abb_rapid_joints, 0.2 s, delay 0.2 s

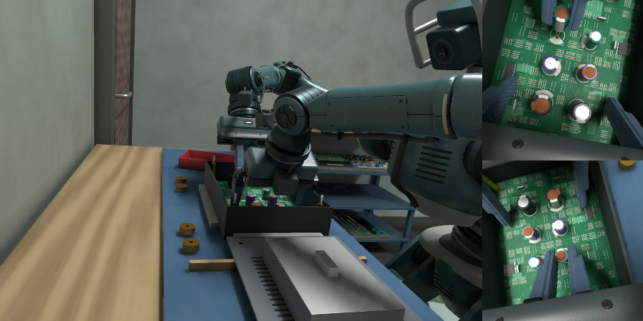R joints 111 31 -105 93 -53 60 143, 476 -17 69, -1 52 -86, 100 1 -1, 14. L joints 115 37 -112 102 -56 58 144, 455 65 39, 1 -45 -89, -100 -1 0, 110. Torso joints 249. Base. Camera 648 643 272, -22 -94 -24, -97 20 10
T_ROB_R: MoveAbsJ [111.3,30.9,-104.6,92.6,-53.2,60.4,142.6], vmax, fine, tool0;
T_ROB_R: g_MoveTo 13.9;
T_ROB_L: MoveAbsJ [115.1,37.4,-111.9,101.7,-56.1,58.2,143.9], vmax, fine, tool0;
T_ROB_L: g_MoveTo 109.7;
Set_torso [249.5];
Set_base [0.0,0.0,0.0];

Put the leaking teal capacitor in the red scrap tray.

T_ROB_R: MoveAbsJ [114.0,36.3,-102.0,88.1,-49.6,70.2,136.5], vmax, fine, tool0;
T_ROB_R: g_MoveTo 0.5;
T_ROB_L: MoveAbsJ [114.1,36.8,-112.9,101.7,-57.0,57.5,144.0], vmax, fine, tool0;
T_ROB_L: g_MoveTo 110.0;
Set_torso [248.5];
Set_base [-0.1,0.0,0.0];
